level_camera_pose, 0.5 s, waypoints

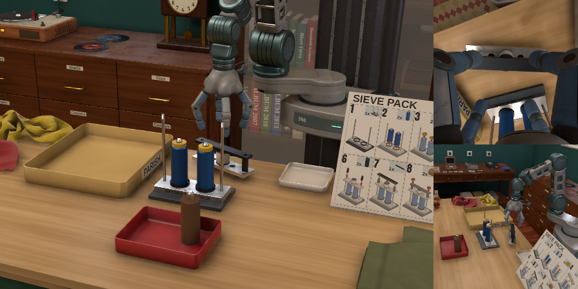R 23 632 1634, 0 100 0, 12 0 -99, 95, tips 0 -57 157, 57 0 157, 0 57 157, -57 0 158. Base. Camera 777, 0 39 92, 100 -1 0
R506658658500600500512500401095t500500500i500500500m500500500r500500500 B500500500

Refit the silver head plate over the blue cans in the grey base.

R506688659500600500508500400095m500501500r499500499
